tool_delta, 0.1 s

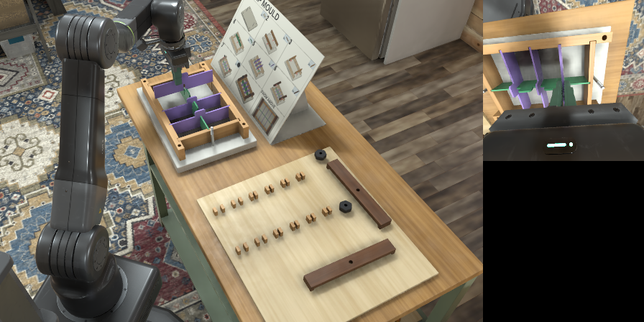R -194 968 1184, 0 100 0, -43 0 91, 3. Base. Camera 1084, 0 75 67, 100 1 0

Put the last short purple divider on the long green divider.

R500499505500500500497 B500500500
